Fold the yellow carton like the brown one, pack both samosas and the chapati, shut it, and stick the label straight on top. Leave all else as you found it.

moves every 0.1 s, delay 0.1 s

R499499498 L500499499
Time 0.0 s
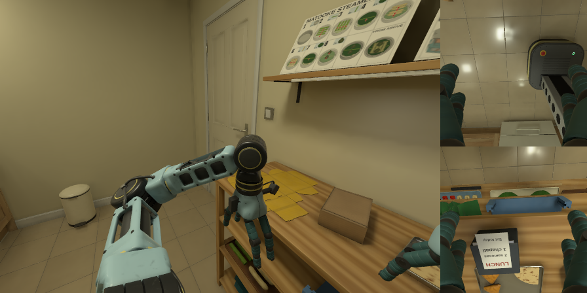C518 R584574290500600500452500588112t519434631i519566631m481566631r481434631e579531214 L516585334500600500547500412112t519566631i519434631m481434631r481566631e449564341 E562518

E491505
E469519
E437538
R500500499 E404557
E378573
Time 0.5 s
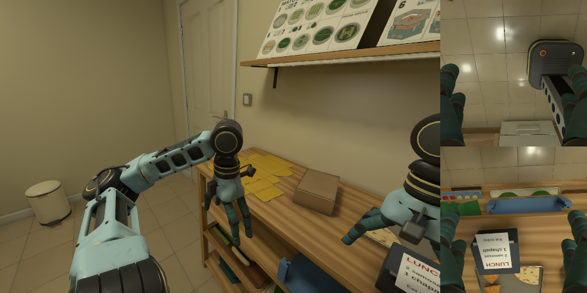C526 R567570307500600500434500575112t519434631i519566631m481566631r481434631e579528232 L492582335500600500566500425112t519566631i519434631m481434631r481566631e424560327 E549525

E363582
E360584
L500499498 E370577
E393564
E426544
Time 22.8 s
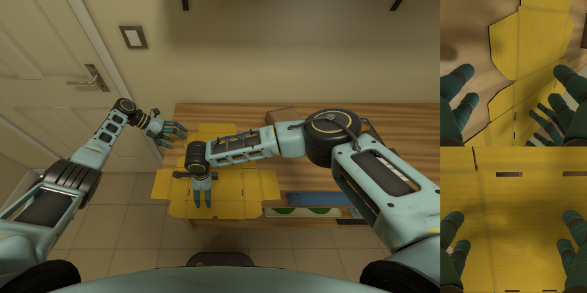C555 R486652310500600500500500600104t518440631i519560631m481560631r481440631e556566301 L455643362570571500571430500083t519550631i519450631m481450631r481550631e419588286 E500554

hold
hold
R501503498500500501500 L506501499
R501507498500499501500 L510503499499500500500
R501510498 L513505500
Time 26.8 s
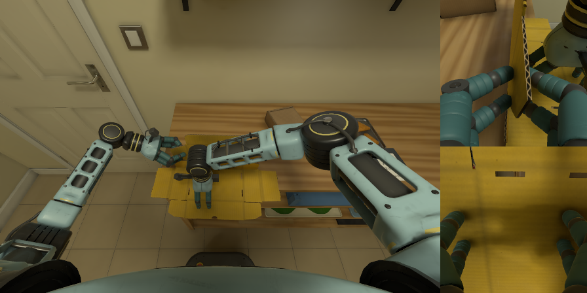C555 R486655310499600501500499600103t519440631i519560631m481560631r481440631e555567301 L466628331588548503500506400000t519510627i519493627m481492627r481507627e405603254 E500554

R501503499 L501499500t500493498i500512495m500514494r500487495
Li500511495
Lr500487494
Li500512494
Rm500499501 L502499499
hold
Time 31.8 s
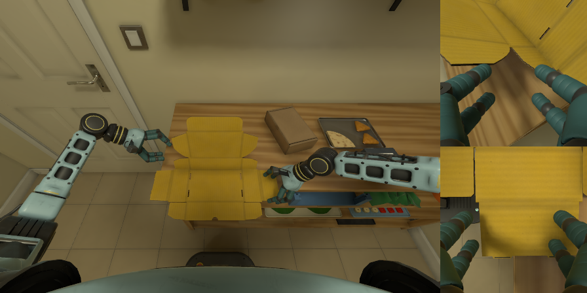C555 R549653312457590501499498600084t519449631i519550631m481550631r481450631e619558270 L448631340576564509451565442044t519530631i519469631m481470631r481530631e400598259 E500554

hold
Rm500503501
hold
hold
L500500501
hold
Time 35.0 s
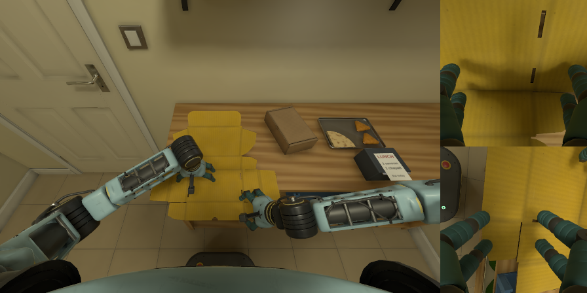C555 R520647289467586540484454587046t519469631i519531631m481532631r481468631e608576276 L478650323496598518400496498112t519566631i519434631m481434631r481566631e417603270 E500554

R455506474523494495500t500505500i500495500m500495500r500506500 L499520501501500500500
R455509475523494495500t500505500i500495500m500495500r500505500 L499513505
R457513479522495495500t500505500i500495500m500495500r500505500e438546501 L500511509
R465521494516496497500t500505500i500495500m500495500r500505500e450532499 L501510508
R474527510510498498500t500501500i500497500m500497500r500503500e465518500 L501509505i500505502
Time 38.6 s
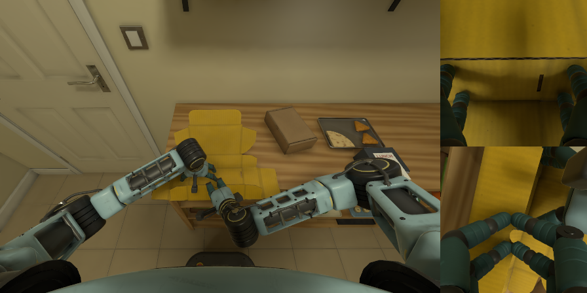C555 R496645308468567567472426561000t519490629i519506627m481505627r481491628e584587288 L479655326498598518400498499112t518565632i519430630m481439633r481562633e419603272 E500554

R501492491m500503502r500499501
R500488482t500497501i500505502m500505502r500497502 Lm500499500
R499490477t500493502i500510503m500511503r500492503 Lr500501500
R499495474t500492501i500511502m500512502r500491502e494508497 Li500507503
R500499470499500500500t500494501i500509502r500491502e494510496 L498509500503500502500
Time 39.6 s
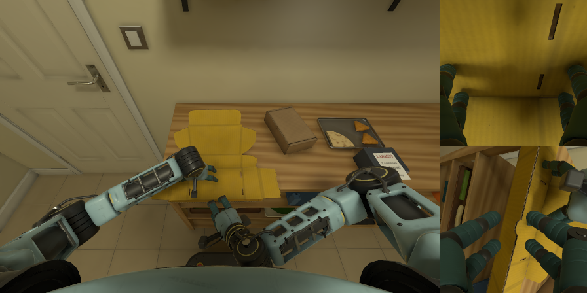C555 R500640287462570560477430567028t519478631i519522631m481522631r481477631e590589283 L479654325499595532400499499112t518566631i519432630m481437633r481563633e415604268 E500554

R527505484482499516500t500497500i500504500m500503500r500498500 L497507500504501499500i500505502
R524505491482498516500 Lm500499500
R524506493482498516500t500498500m500502500r500498500 Lm500499499r500501499
R525506492482498516500 Lt501498500i500504501
R527507491482498516500 Lm500499499
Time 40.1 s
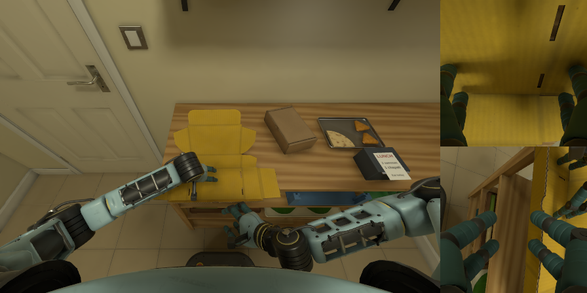C555 R511643281444572540490446584035t519474631i519526631m481525631r481474631e612576271 L479654325499594535400499499112t518566631i519432630m481437632r481563632e414604267 E500554

R527508494482498516500 Li500504502
R525508497482498516500
R524508500481498516500 Lt500499501r500501500
R523507501481498516500
R523507502482499516500
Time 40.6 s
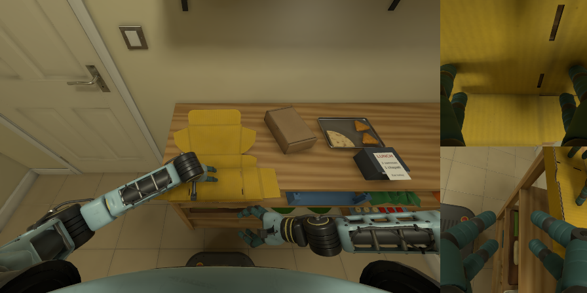C555 R522646279427565519498470595035t519474631i519526631m481526631r481474631e622564258 L479654325499594535400500499112t518566631i519432630m481436632r481564632e413604267 E500554

R522507502482499516500
R523508502482499516500e501495500 Lm500499500
R524508504483498515500e500501499 Lt501496502i500508503m500504502r500495502
R527509508485498513500e500505497 Lt501494502i500510503m500507502r500493502
R524508510489498509500e499507498 Li500511504
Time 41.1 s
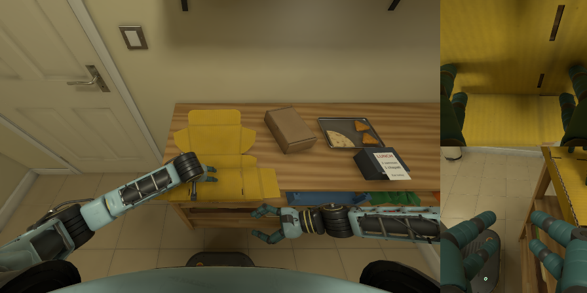C555 R533649280413549503501494600035t519474631i519526631m481526631r481474631e623562257 L479654325499594535400500499112t518567631i519432630m481439633r481561633e413604267 E500554

R515505508494499505500 Lt500495502i500509503m500503501r500497501
Li500508503m500499500r500501500
Lt500496501i500507502m500497499r500502499
Lt500496502i500508503m500498500
R498500500500500500500 Lt501495502i500509503m500501500r500499500
R498500502 Lt501496502i500507503m500499500r500501500
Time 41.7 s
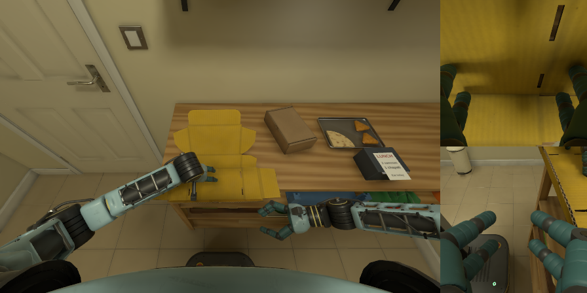C555 R537650282411545500500500600035t519474631i519526631m481526631r481474631e623564257 L479654325499594535400499499112t518567631i519432630m481440633r481560633e413604267 E500554

R497499513 Li500508503m500500499
R495499527e494505513 Lr500501500
R493499536499499500500e492505518
R490500538 Li500507503m500499500
R483500534 Lt500497501i500506502m500498500r500501499
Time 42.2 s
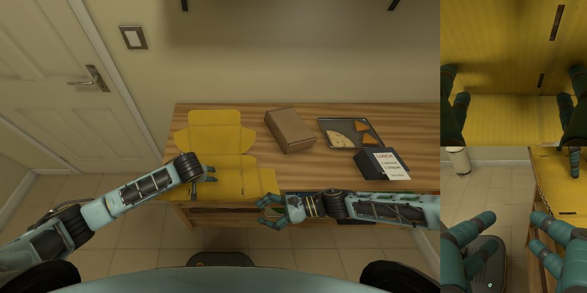C555 R535650292411545499499500600034t519474631i519524631m481526631r481474631e620565263 L479654325499594535400499499112t518567631i519432630m481439632r481561633e413604267 E500554

R474500526 Li500505502m500497500r500502499
R467500516i500502501 Lt500498501
R463500509i500503501 Lt500496501i500507502m500501500r500499500
R461500505 Lt501494502i500510503m500505501r500496501
R463500503i500504501 Li500510504
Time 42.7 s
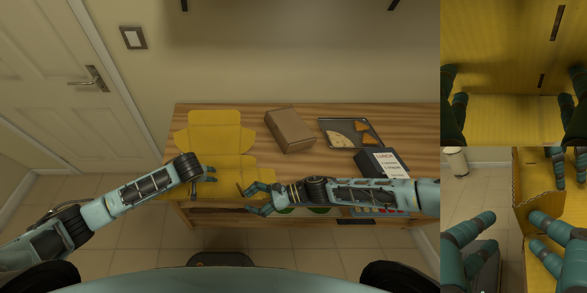C555 R521650299411545499499501600036t519474631i519526631m481526631r481474631e614569271 L479654325499594535400499499112t518567630i519432630m481440633r481560633e413604266 E500554

R486500501 Lt501493503i500512505m500506502r500495502
R513500500 Lt500494502i500510504m500501501r500499501
R535500500i500499500 Lt500496502i500508503m500498500r500502500
R545500501500500499500 Li500507503m500496499r500504499
R542499512500500493500 Lt500497501i500506502m500496498
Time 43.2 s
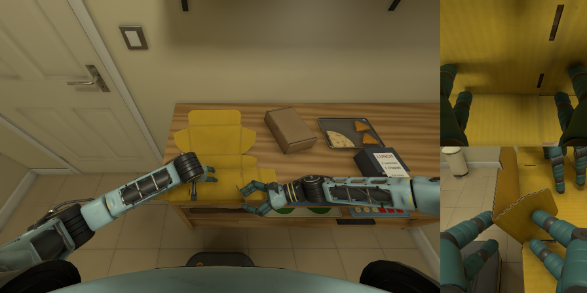C555 R528650300411545499499500600037t519474631i519527631m481526631r481474631e616568269 L479654325499594535400500499112t518566631i519432630m481440634r481560634e413604267 E500554

R535497525500500486500 Li500507502m500499499r500501499
R526496537500499481500
R521496543500500478500 Lt501494502i500510504m500504501r500496501
R518495547500500476500 L497507500m500503501r500497501
R516495549500500476500 Lt501495502i500508503m500500501r500500501
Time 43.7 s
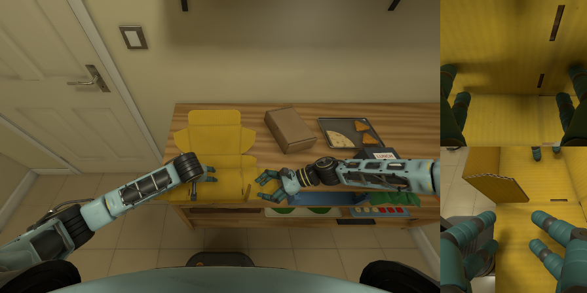C555 R540649314425566499499501600036t519474631i519527631m481526631r481474631e615557276 L479654325499594535400500499112t518566630i519432630m481441633r481559633e413604266 E500554

R513495554501500480500 Lt501497502i500507503m500498500r500503500
R509496557501500486500 Li500506503m500497499r500504499
R505497560501500491500 Li500505502m500497498
R501499560 Lt500495502i500508503m500501500r500499500
R497499560 Lt500496501i500506502m500501500r500499500
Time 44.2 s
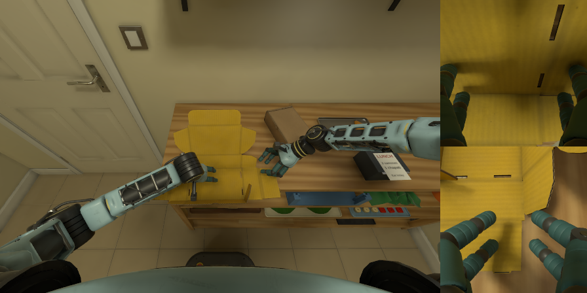C555 R545649340440580498498501600036t519474631i519527631m481526631r481474631e602551289 L479654325499594535400500499112t518567631i519432630m481439633r481561633e413604266 E500554

R493500557 Lt500497501m500499500r500500499
R483500541500501501500 Li500505502r500502499
R473501520500501503500 Li500506502r500501499
R473502494501501509500
R480504476501500515500 Lm500501500
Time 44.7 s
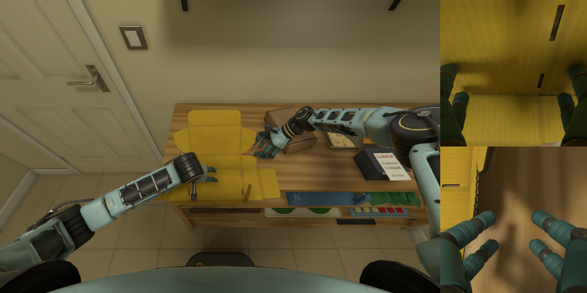C555 R539649352437578498499501600036t519474631i519527631m481526631r481474631e592558296 L479654325499594535400500499112t518567631i519432630m481438632r481562632e414604266 E500554

R486504468500500520500 Lt501496502i500507503r500499501
R486505468500500523500
R482505474500500524500 Lt501496501
R477505481500500523500 Lt501497501i500505502m500499500r500501500
R471504488500500518500 Lm500498500r500502499
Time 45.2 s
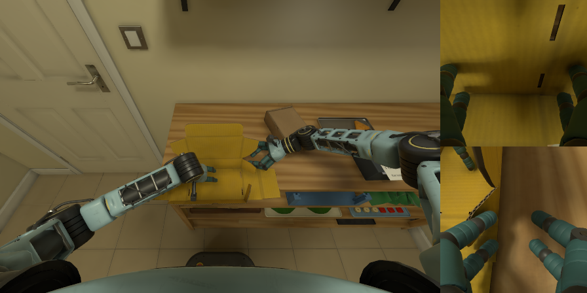C555 R530650340415552498498501600035t519475631i519527631m481526631r481474631e598569289 L479654325500594535400500500112t518567631i519432630m481438632r481562633e413604266 E500554

R465502492500501511500t500498501 Lt500496501i500506502m500500501r500500499
R460501494500501506500 Lt500494502i500509503m500504501r500497501
R462500495t500498501 Lt500493503i500510504m500506502r500495502
R484500498 Lt500492503i500512504m500506501r500494502
R511500500 Lt501494502i500510503m500502500r500498500
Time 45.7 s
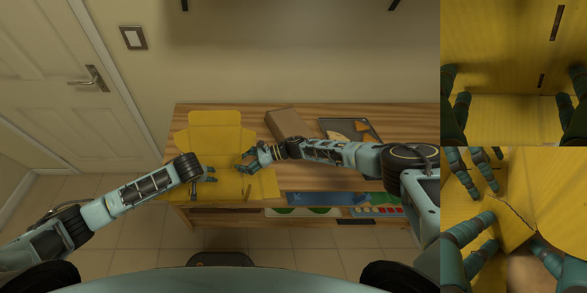C555 R519650338411545499499501600037t519473632i519527631m481526631r481474631e595574289 L479654325499594535400500499112t518566631i519432630m481443634r481557634e414604266 E500554

R532500501 Lt501494502i500511504m500501500r500499500
R542500500500500499500t500496499i500504499m500504500r500496500 Lt501495502i500509504m500498500r500501500
R537500495501500497500t500490499i500509500m500509500r500491500 Lt501496502i500508503m500497499r500503499
R526500489501500495500t500496500i500504500m500504500r500496500 Lt500497502i500506503m500496499r500504499
R514500485501500494500t500488500i500513500m500514500r500487500 Lt500497501i500505502m500496499r500504499
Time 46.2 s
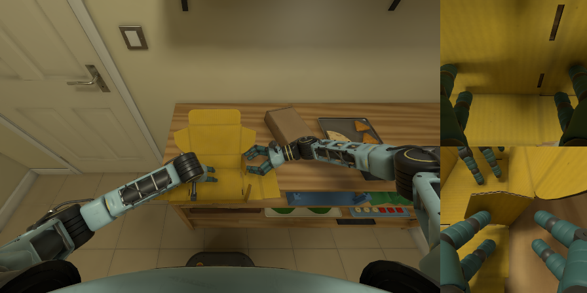C555 R533650336412548500500500600050t519466631i519532631m481532631r481468631e601572285 L479654325500594535400500500112t518567631i519432631m481440633r481560633e413604266 E500554

R505500483500500493500t500496500i500505500m500506500r500494500 Lr500503499
R500500482500499492500t500486500i500516500m500516500r500484500 Lm500497499r500503499
R498500482501500492500t500496500i500505500m500505500r500495500 Li500506502m500500499r500501500
R498500482501500492500t500487500i500515500m500515500r500485500 Lt501495502i500509503m500503501r500497501
R498500482501500492500t500491500i500506500m500506500r500494500 Lt501496502i500507503m500502501r500498501
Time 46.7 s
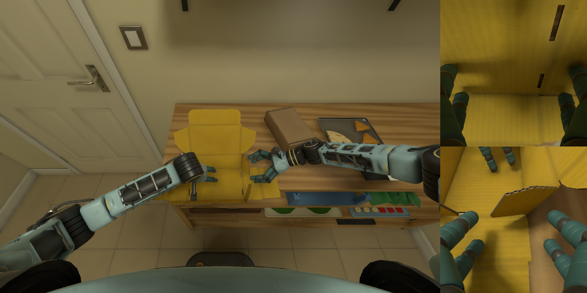C555 R534651329418557500500499600076t519453632i519546632m481546632r481454632e607566282 L479654325500594535400500499112t518567630i519432630m481438633r481562633e413604266 E500554

R498500482500499493500t500485499i500516499m500516499r500484499 Lt501497502i500506502m500499500r500500499
R498500482500500493500t500491499i500508499m500508499r500492499 Lt501496502i500507503m500500499r500499500
R498500482500500493500t500487498i500516498m500516498r500484498 Lt501493502i500510503m500504501r500496501
R498500482501500492500t500497500i500506500m500506500r500494500 Lt500495502i500508503m500502501r500498501
R497500482501499492500t500488495i500515495m500515495r500485495 Lt500496501i500507502m500499500r500501500
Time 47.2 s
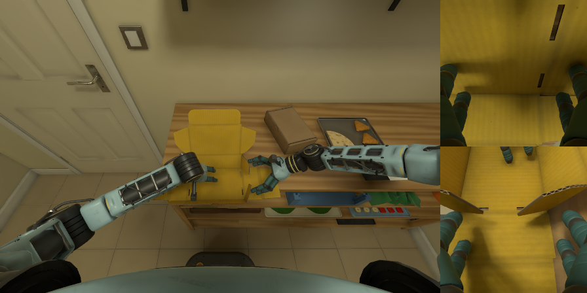C555 R534651322424566501500498600112t518435630i519564631m481564631r481436630e610560281 L479654325500594535400500500112t518567631i519432630m481441633r481559634e413604266 E500554

R497500483501500492500t500478488i500523488m500523488r500477488
R498500488t500475485i500526485m500526485r500474485
Rt500483490 Lt501493503i500511504m500504501r500496501
R499500497t500493495
Lt501495502i500509503m500501500r500499500
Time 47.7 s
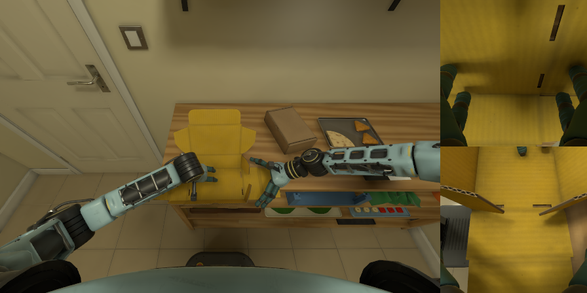C555 R534651317429571502500497600112t518409616i519590616m481590616r481410616e610556281 L479654325499594535400500499112t518567631i519432630m481442634r481558634e413604266 E500554

Ri500501499m500501499r500499499 Lt501494502i500510504m500501500r500499500
hold
Lt500493502i500511504
hold
R497499500 Lt500495502i500509503m500498500r500502500
R497499499 Lt501496502i500507503m500496499r500504499
Lt501497502i500506503m500496499r500504499
Li500505502m500496498r500504498
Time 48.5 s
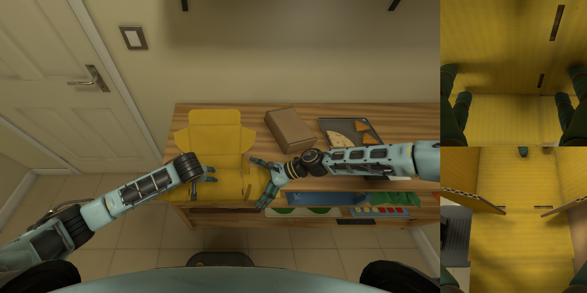C555 R533651316429571502499497600112t518411617i519591616m481591616r481410616e610556281 L479654325500594535400500500112t518567631i519432630m481439633r481560633e413604266 E500554

Lt501496502i500508503m500500499r500501500
Lt501495502m500502501r500499501
Lt501496501i500507502m500500501r500499500
R497501500 Lt500497501i500505502m500498500r500501499
R491505497503504500500 Lm500497499r500502499
R485508495506509500500 Lt500495502i500508503m500501500r500499500
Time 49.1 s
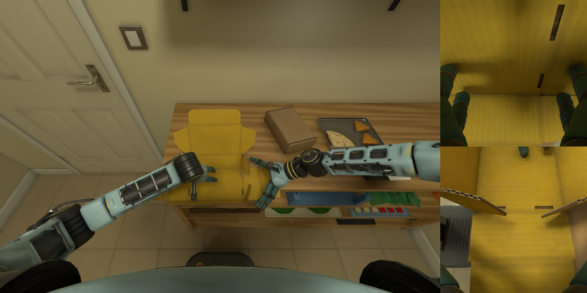C555 R532651316429570503500496600112t518411617i519591616m481591616r481410616e610556281 L479654325500594535400500499112t518567631i519432630m481438633r481562632e413604266 E500554

R481507494506512500500 Lt501493503i500511504m500505502r500495502
R481503497502512500500
R486499505497509500500e490494512 Lt501494502i500510504m500503501r500497501
R492495514493505500500e485490517 Lt501495501i500508503m500499499r500501499
R496494521493502500500e485488517 Lt501496502i500507503m500497499r500503499
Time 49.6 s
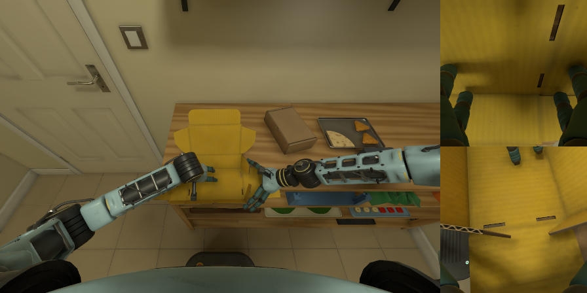C555 R526653317430570514514495599112t518410617i519591616m481591616r481410616e608557284 L479654325500594535400500500112t518567631i519432630m481442634r481558634e413604266 E500554

R496495521494500500500t501498499 Lt501497502i500506503r500504499
R495499515493497500500t501498498 Lt500497501i500505502m500497499r500504499
R493503508493494500500t501499499 Lt500496501i500506502m500499499r500502499
R490503504494489500500 Li500505501m500498499
R488502501497486500500t501499499 Lt501497501r500501499
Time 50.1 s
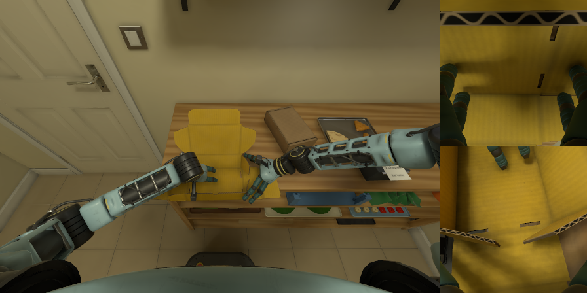C555 R525652322429571502507504600112t518409615i519591616m481591616r481410616e601555290 L479654325500594535400500499112t518567630i519432630m481439633r481562632e413604266 E500554

R490500498499489500500 Lt501494502i500509503m500503501r500497501
R494499495t501500500i500494504m500494504r500505504 Lt501491503i500513504m500508502r500492502
R499496491503498500500i500499500 Lt501489504i500517505m500512503r500488503
R500493488505499499500m500497502r500503502 Lt500487504i500520506m500512503r500488503
R500494491t500503503i500497503m500498502r500503502
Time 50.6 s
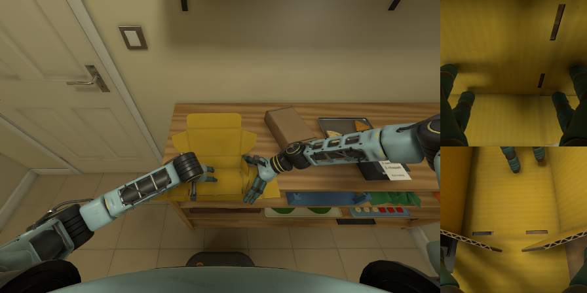C555 R523651319429571498498501600112t519409615i519588618m481586619r481414619e600554290 L479654325500594535400500500112t518567630i519433630m481450636r481550635e413604266 E500554

Rt500506505i500493506m500494505r500507505 Lt500488504i500518506m500504501r500497501
Rt500508506i500489508m500490507r500510506 Lt501492503i500513504m500496499r500504499
Rt500506504 Lt501494502i500510503m500492498r500508498
Rt500501501i500497502m500499500r500501500 Lt501495502i500508503m500490498r500509498
Rt500506503i500493503m500496501r500503501 Lt501496502i500506502m500491498r500509498
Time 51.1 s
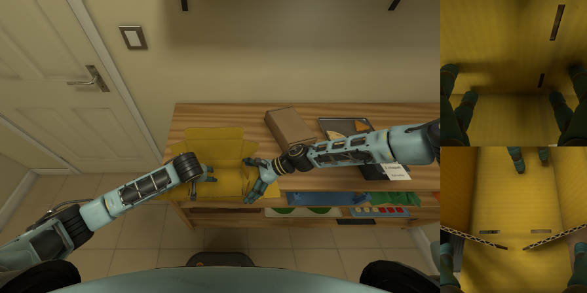C555 R524651319429571498498500600112t519414620i519584621m481578625r481423625e601553290 L479654325500594535400500500112t518567630i519433631m481445635r481555634e413604266 E500554

Rr500503501 Lt501497502i500505502m500493498r500507498
Li500504501m500495498r500505498
Rt500505502i500493503m500497501r500503501 Li500505502m500498499r500502499
Rt500505503i500492504m500496502r500504502 Li500504502m500498500r500502500
Rt500505503i500492504r500504502 Li500503502m500498500r500502500
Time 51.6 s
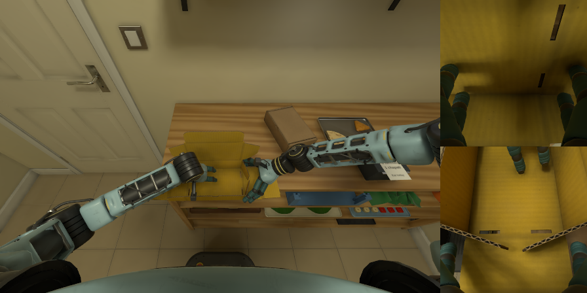C555 R524651319430571498498500600112t518420622i519579623m481573626r481427626e601553290 L479654325500594535400500500112t518567631i519434631m481438633r481562632e413604266 E500554

Rt500506503i500491504m500495502r500505502 Lm500498499
Rt500506503i500490505m500495502r500506502 Lt501498500i500502501r500501499
hold
Rt500509505i500485508m500491504r500509504
Rt500510505i500483508m500490504r500509504 Lt500497501i500504501m500501500
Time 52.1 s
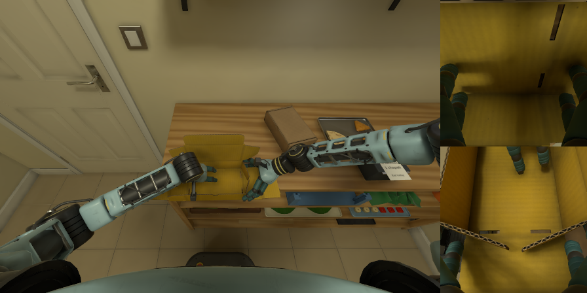C555 R524651319429571499498500600112t518425625i519576624m481567629r481434629e602553290 L479654325500594535400500500112t518567630i519433631m481436632r481563632e413604266 E500554

Rt500510505i500481508m500489504r500510504 Lt500498501i500503501
Rt501509504i499480508m500491503r500509503 Lm500499500
R497503498 Lr500501500
R497506498i499480508 Li500502501
R497507498i499480508 Lt501494502i500508503m500505502r500495502
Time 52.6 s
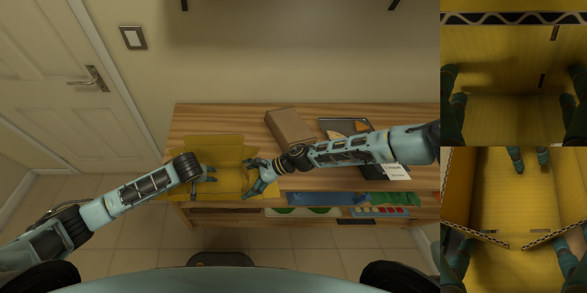C555 R524651319429571499498500600112t519427626i519575625m481555634r481446633e602553290 L479654325500594535400500500112t518567630i519433630m481436632r481564631e413604266 E500554

R497508499 Lt501492503i500511504m500509503r500491503
R497507499 L497498499t501493503r500493502
Rt499507504i500481508m500499501r500503501 L497483497t501495502i500508503m500502500r500498500
Rt499511505m500499500r500501501 L495465495m500499499r500501499
R497507498 L492449494t500502499i500497499m500493497r500506498
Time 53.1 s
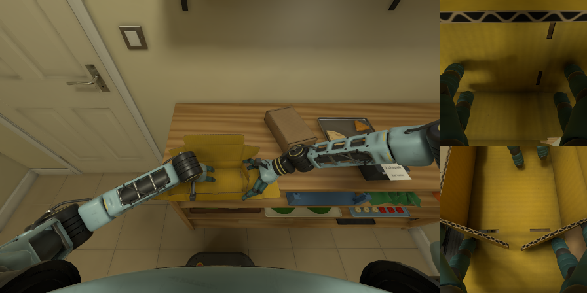C555 R524651319429571499498500600112t519426626i519575626m481554634r481445634e602554289 L478649324500593535400500500105t519562632i519440633m481442634r481558633e412603266 E500554

L487449494501500497500t500498499i500499498m500498498r500502498
L482458493501500494500t500497499i500501498m500501498r500500498
L478472494502501490500t500492499i500508499m500507499r500498499
L477483494502502489500t500495499i500504499m500504499r500496499
L478489495502502488500t500490500i500511500m500510500r500489500
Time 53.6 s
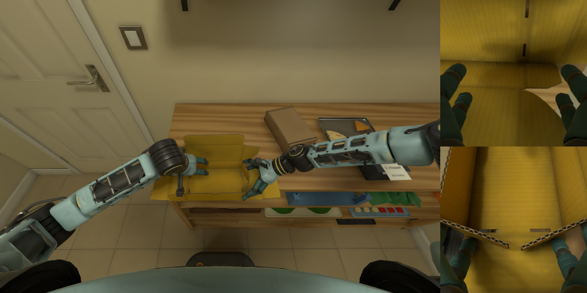C555 R524651319429571498498500600112t519427627i519575626m481554633r481446634e602554290 L472633321509592538400510501095t519556631i519444631m481444631r481558631e402598263 E500554

L479493495502502489500t500497501i500504501m500505501r500494501
L479494496502502488500t500492501i500512501m500513501r500487501
L479495495502502488500t500495500i500509500m500509500r500491500
L479496495502502488500t500490499i500509499m500509499r500491499
L480496495502502488500t500490499i500508499m500508499r500491499
